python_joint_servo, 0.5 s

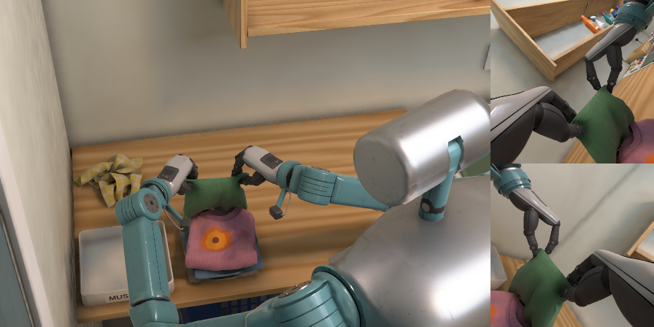R joints 51 12 -60 112 -16 -79 57, 554 11 198, 61 9 -79, 78 12 62, 2, tips 17 37 125, 22 54 127, 7 53 128. L joints 47 30 -26 89 85 -50 -39, 601 113 198, 34 -51 -79, -43 66 -61, 2, tips 16 -37 125, 20 -54 125, 8 -54 127. Torso joints 329. Base. Camera -421 715 1234, 62 -45 -64, -59 -81 1
right.servo_j([0.890, 0.211, -1.052, 1.951, -0.279, -1.380, 1.003])
right.gripper.move(0.002)
right.move_thumb(0.017, 0.037, 0.125)
right.move_index(0.022, 0.054, 0.127)
right.move_middle(0.007, 0.053, 0.128)
left.servo_j([0.824, 0.521, -0.460, 1.554, 1.489, -0.876, -0.685])
left.gripper.move(0.002)
left.move_thumb(0.016, -0.037, 0.125)
left.move_index(0.020, -0.054, 0.125)
left.move_middle(0.008, -0.054, 0.127)
torso.move(0.329)
base.move(0.000, 0.000, 0.000)

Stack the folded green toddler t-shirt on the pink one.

right.servo_j([0.893, 0.210, -1.077, 1.971, -0.289, -1.407, 1.018])
right.gripper.move(0.000)
right.move_thumb(0.019, 0.072, 0.107)
right.move_index(0.018, 0.029, 0.114)
right.move_middle(0.005, 0.038, 0.119)
left.servo_j([0.799, 0.542, -0.446, 1.587, 1.506, -0.881, -0.682])
left.gripper.move(0.000)
left.move_thumb(0.019, -0.073, 0.107)
left.move_index(0.020, -0.033, 0.115)
left.move_middle(0.005, -0.039, 0.119)
